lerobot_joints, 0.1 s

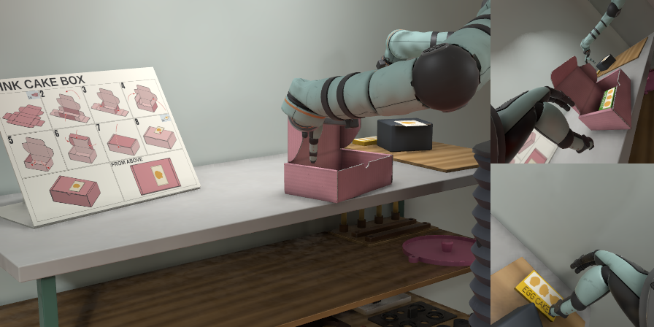R joints 65 49 -45 60 67 -72 59, 690 -350 116, 0 0 -100, 96 -27 0, 70, tips 12 -2 105, 18 81 106, 3 81 105. L joints -12 74 4 112 145 -41 -59, 404 336 130, 29 -41 -87, -58 64 -50, 61, tips 13 -2 104, 18 -76 105, 4 -77 105. Torso joints 237. Base. Camera -456 1507 385, 65 -74 -20, -75 -66 -2
{"right_j1.pos": 64.9, "right_j2.pos": 49.0, "right_j3.pos": -45.4, "right_j4.pos": 59.5, "right_j5.pos": 67.3, "right_j6.pos": -71.5, "right_j7.pos": 59.4, "right_grip.pos": 87, "right_thumb_x.pos": 12.4, "right_thumb_y.pos": -1.8, "right_thumb_z.pos": 104.7, "right_index_x.pos": 17.9, "right_index_y.pos": 80.6, "right_index_z.pos": 105.7, "right_middle_x.pos": 3.4, "right_middle_y.pos": 80.5, "right_middle_z.pos": 105.4, "left_j1.pos": -12.4, "left_j2.pos": 74.4, "left_j3.pos": 3.6, "left_j4.pos": 111.9, "left_j5.pos": 144.6, "left_j6.pos": -41.0, "left_j7.pos": -59.3, "left_grip.pos": 76, "left_thumb_x.pos": 12.9, "left_thumb_y.pos": -2.3, "left_thumb_z.pos": 104.4, "left_index_x.pos": 17.8, "left_index_y.pos": -76.1, "left_index_z.pos": 105.0, "left_middle_x.pos": 3.5, "left_middle_y.pos": -76.6, "left_middle_z.pos": 105.1, "t1.pos": 237.2, "forward.pos": 0.0, "left.pos": 0.0, "turn_left.pos": 0.0}

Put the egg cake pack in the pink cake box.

{"right_j1.pos": 62.0, "right_j2.pos": 47.3, "right_j3.pos": -45.8, "right_j4.pos": 56.1, "right_j5.pos": 64.1, "right_j6.pos": -65.2, "right_j7.pos": 56.5, "right_grip.pos": 78, "right_thumb_x.pos": 12.4, "right_thumb_y.pos": 5.2, "right_thumb_z.pos": 105.7, "right_index_x.pos": 17.9, "right_index_y.pos": 76.6, "right_index_z.pos": 106.7, "right_middle_x.pos": 3.4, "right_middle_y.pos": 77.5, "right_middle_z.pos": 105.4, "left_j1.pos": -12.4, "left_j2.pos": 74.4, "left_j3.pos": 3.6, "left_j4.pos": 111.8, "left_j5.pos": 144.6, "left_j6.pos": -41.0, "left_j7.pos": -59.3, "left_grip.pos": 77, "left_thumb_x.pos": 12.7, "left_thumb_y.pos": -1.5, "left_thumb_z.pos": 104.2, "left_index_x.pos": 17.8, "left_index_y.pos": -76.3, "left_index_z.pos": 105.0, "left_middle_x.pos": 3.5, "left_middle_y.pos": -76.6, "left_middle_z.pos": 104.9, "t1.pos": 237.0, "forward.pos": 0.0, "left.pos": 0.0, "turn_left.pos": 0.0}
